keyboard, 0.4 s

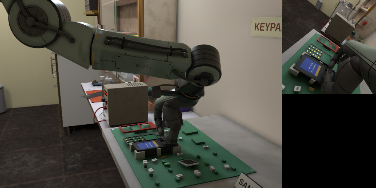R 64 311 689, -6 100 5, -28 -6 96, 8, tips 22 36 129, 24 74 131, 8 53 78, -13 51 70. Base. Camera 342, 0 26 97, 100 1 0

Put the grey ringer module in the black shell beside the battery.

> a2 f3 x8
